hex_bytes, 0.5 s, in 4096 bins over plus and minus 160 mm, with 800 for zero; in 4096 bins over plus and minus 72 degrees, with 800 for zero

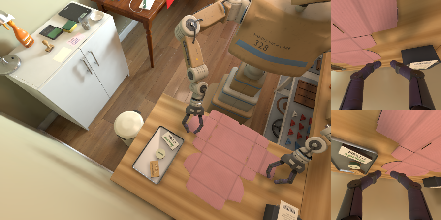R 133 868 293, -9 73 -68, 99 0 -13, 20, tips 0 -18 146, 0 18 147. L 497 869 59, -47 73 -49, 73 1 -69, 20, tips 0 18 146, 0 -18 147. Base. Camera 1723, -1 90 43, 100 1 0

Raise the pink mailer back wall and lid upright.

AB87DDAB480C7FB808D76800800800800800800A9B7CEACC800800800D90800800800800800800800800800
